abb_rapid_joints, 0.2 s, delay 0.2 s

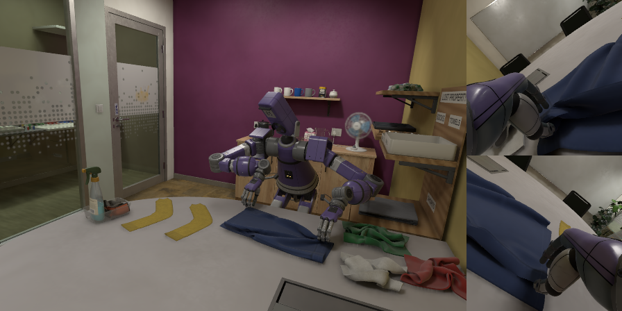R joints 107 32 -89 136 26 -108 100, 456 -47 40, 17 -2 -99, 98 -11 17, 32, tips 15 24 124, 21 70 125, 4 70 126, -12 71 121. L joints 51 68 -18 109 45 -42 29, 588 355 41, 34 -3 -94, -93 8 -35, 29, tips 15 -25 125, 21 -69 126, 4 -69 126, -13 -70 122. Torso joints 270. Base. Camera 1703 565 617, -84 -49 -22, -52 86 4
T_ROB_R: MoveAbsJ [107.1,31.8,-89.1,136.2,26.2,-108.3,100.0], vmax, fine, tool0;
T_ROB_R: g_MoveTo 31.7;
T_ROB_R: Set_thumb [14.7,23.5,124.5];
T_ROB_R: Set_index [21.0,70.0,125.3];
T_ROB_R: Set_middle [3.7,70.5,125.6];
T_ROB_R: Set_ring [-12.5,70.7,121.4];
T_ROB_L: MoveAbsJ [50.5,67.9,-17.7,109.0,45.0,-41.9,29.2], vmax, fine, tool0;
T_ROB_L: g_MoveTo 29.3;
T_ROB_L: Set_thumb [14.9,-24.9,124.6];
T_ROB_L: Set_index [20.7,-69.0,125.6];
T_ROB_L: Set_middle [4.1,-69.4,125.5];
T_ROB_L: Set_ring [-12.6,-69.6,121.6];
Set_torso [269.8];
Set_base [0.0,0.0,0.0];

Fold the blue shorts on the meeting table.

T_ROB_R: MoveAbsJ [107.1,31.6,-89.0,136.7,26.3,-109.0,100.2], vmax, fine, tool0;
T_ROB_R: g_MoveTo 44.9;
T_ROB_R: Set_thumb [14.6,17.0,124.5];
T_ROB_R: Set_index [21.1,76.3,125.3];
T_ROB_R: Set_middle [3.7,76.3,125.6];
T_ROB_R: Set_ring [-12.5,77.0,121.4];
T_ROB_L: MoveAbsJ [49.7,68.6,-17.1,109.6,45.0,-41.7,29.8], vmax, fine, tool0;
T_ROB_L: g_MoveTo 41.8;
T_ROB_L: Set_thumb [14.9,-18.9,124.6];
T_ROB_L: Set_index [20.7,-74.5,125.5];
T_ROB_L: Set_middle [4.1,-74.5,125.5];
T_ROB_L: Set_ring [-12.6,-75.3,121.6];
Set_base [0.1,0.1,0.0];
